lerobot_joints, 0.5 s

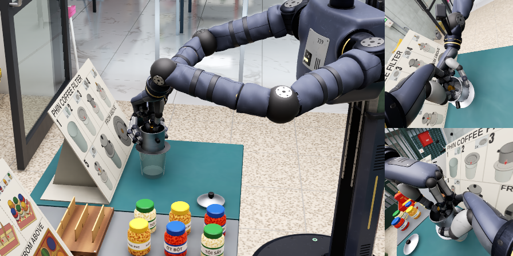R joints 67 30 -83 79 -87 16 -132, 641 36 118, -10 87 -48, 99 11 0, 60, tips 16 9 124, 23 84 125, 6 83 125, -10 43 56, -22 42 51. L joints 78 19 -68 61 93 -73 -40, 640 41 155, -2 3 -100, -22 98 4, 7, tips 16 -33 124, 23 -55 125, 6 -56 125, -10 -40 58, -21 -40 52. Torso joints 665. Base. Camera 1066 1636 929, -29 -86 -43, -95 31 2
{"right_j1.pos": 66.5, "right_j2.pos": 29.9, "right_j3.pos": -82.7, "right_j4.pos": 79.1, "right_j5.pos": -87.0, "right_j6.pos": 15.6, "right_j7.pos": -131.9, "right_grip.pos": 62, "right_thumb_x.pos": 16.2, "right_thumb_y.pos": 8.7, "right_thumb_z.pos": 124.3, "right_index_x.pos": 22.8, "right_index_y.pos": 83.8, "right_index_z.pos": 125.3, "right_middle_x.pos": 6.4, "right_middle_y.pos": 82.8, "right_middle_z.pos": 124.9, "right_ring_x.pos": -10.1, "right_ring_y.pos": 43.4, "right_ring_z.pos": 55.6, "right_little_x.pos": -22.0, "right_little_y.pos": 41.7, "right_little_z.pos": 50.8, "left_j1.pos": 77.8, "left_j2.pos": 18.9, "left_j3.pos": -67.7, "left_j4.pos": 61.3, "left_j5.pos": 93.3, "left_j6.pos": -73.1, "left_j7.pos": -40.3, "left_grip.pos": 8, "left_thumb_x.pos": 15.7, "left_thumb_y.pos": -33.2, "left_thumb_z.pos": 124.0, "left_index_x.pos": 23.5, "left_index_y.pos": -55.1, "left_index_z.pos": 125.3, "left_middle_x.pos": 6.3, "left_middle_y.pos": -56.0, "left_middle_z.pos": 125.5, "left_ring_x.pos": -9.7, "left_ring_y.pos": -40.4, "left_ring_z.pos": 57.8, "left_little_x.pos": -21.2, "left_little_y.pos": -40.2, "left_little_z.pos": 52.3, "t1.pos": 665.4, "forward.pos": 0.0, "left.pos": 0.0, "turn_left.pos": 0.0}

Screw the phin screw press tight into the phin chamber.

{"right_j1.pos": 66.5, "right_j2.pos": 30.0, "right_j3.pos": -82.6, "right_j4.pos": 79.2, "right_j5.pos": -86.8, "right_j6.pos": 15.6, "right_j7.pos": -132.1, "right_grip.pos": 47, "right_thumb_x.pos": 17.3, "right_thumb_y.pos": 46.7, "right_thumb_z.pos": 116.3, "right_index_x.pos": 22.5, "right_index_y.pos": 67.5, "right_index_z.pos": 123.6, "right_middle_x.pos": 6.4, "right_middle_y.pos": 65.8, "right_middle_z.pos": 120.9, "right_ring_x.pos": -10.3, "right_ring_y.pos": 43.7, "right_ring_z.pos": 55.4, "right_little_x.pos": -21.3, "right_little_y.pos": 40.9, "right_little_z.pos": 51.5, "left_j1.pos": 80.0, "left_j2.pos": 10.7, "left_j3.pos": -65.3, "left_j4.pos": 43.4, "left_j5.pos": 99.8, "left_j6.pos": -85.9, "left_j7.pos": -68.5, "left_grip.pos": 17, "left_thumb_x.pos": 15.8, "left_thumb_y.pos": -28.4, "left_thumb_z.pos": 124.3, "left_index_x.pos": 24.0, "left_index_y.pos": -60.6, "left_index_z.pos": 125.7, "left_middle_x.pos": 6.1, "left_middle_y.pos": -61.4, "left_middle_z.pos": 125.7, "left_ring_x.pos": -9.9, "left_ring_y.pos": -40.6, "left_ring_z.pos": 58.6, "left_little_x.pos": -21.1, "left_little_y.pos": -39.9, "left_little_z.pos": 53.7, "t1.pos": 665.4, "forward.pos": -0.1, "left.pos": 0.0, "turn_left.pos": 0.0}
